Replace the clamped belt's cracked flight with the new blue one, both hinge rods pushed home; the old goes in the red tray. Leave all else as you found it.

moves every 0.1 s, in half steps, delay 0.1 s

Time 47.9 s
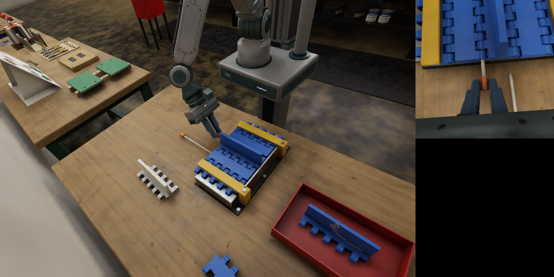C547 R493637379538586466433500426014e508516437

R526500479
R521500483
R516500486
hold
R505500496
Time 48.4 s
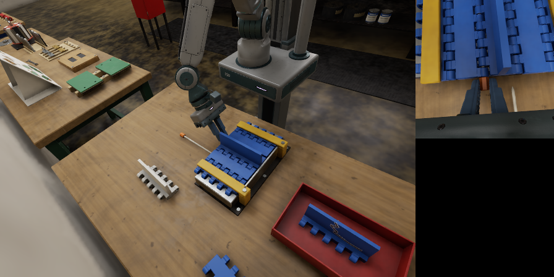C547 R497637376537586466433500426014e511516436

R501500498498498499519
hold
hold
R499498502
hold
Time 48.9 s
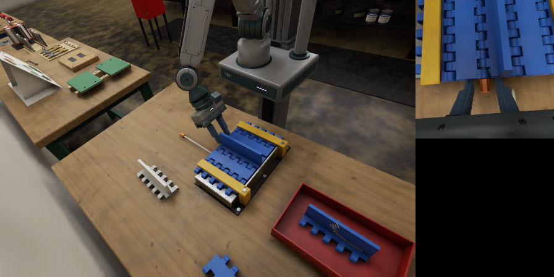C547 R498637376538586466434499425033e510516435

R499500502
R497500501
hold
hold
hold
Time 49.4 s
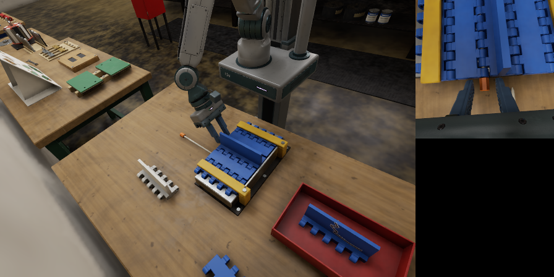C547 R497637376538586465434499425033e510516436

R492496509500500500503
R478490519
R455488533
R436490540
R420498543502500501500
R410504544
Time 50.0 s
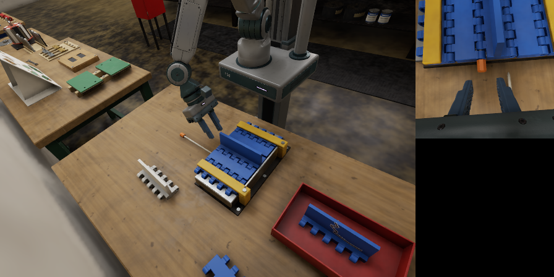C547 R489635381538586465434499425036e507515439

R405508541502500501500
R406508539502500501500e459524497
R410510537
R420508532502500501500
R439506525
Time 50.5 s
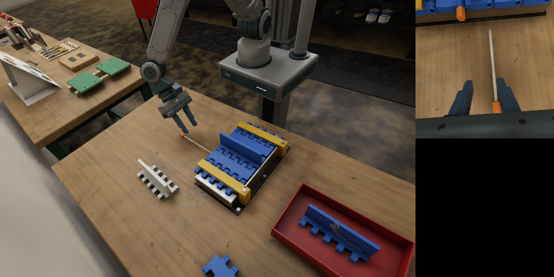C547 R466636392537587467434500425036e497520439

R460504517502500501500
R480502509
R491502503
hold
hold
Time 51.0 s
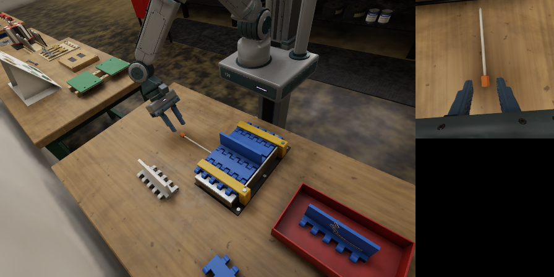C547 R456637396537587467434500425036e491523439

hold
hold
R503510499500500500497
R504522498
R505534496
R503536495
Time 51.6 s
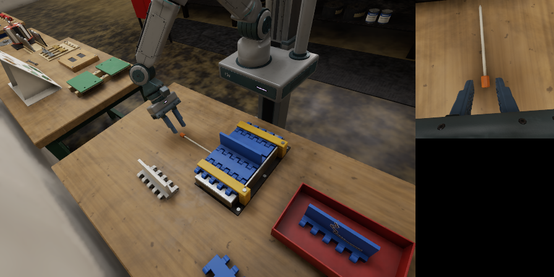C547 R457641395537587467434500425033e490525438

R504532498
R504526498
R501516498
hold
R500500500
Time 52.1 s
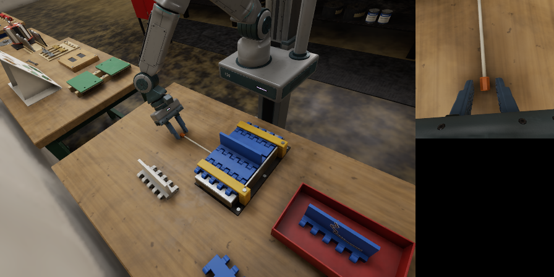C547 R458647394537587467434500425033e488528436

R502500501500502500468
hold
hold
hold
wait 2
R500484500500498500500
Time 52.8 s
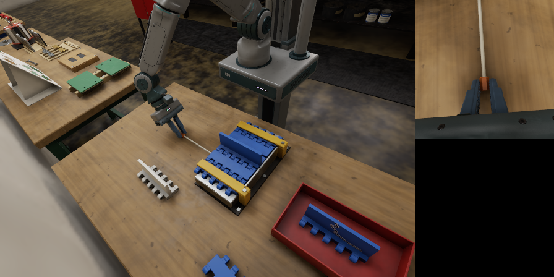C547 R458647395537587467433500426013e488528436

R501470498498498499500
R502458497497498498500
R505458496498498496500
R507466493
R510478492
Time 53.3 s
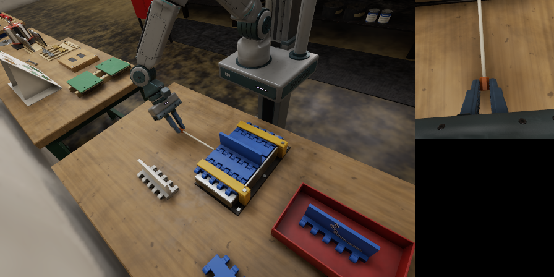C547 R459638394539586467434500425013e491524439

R509490494498500499500
R504496498
hold
hold
hold
R502500497
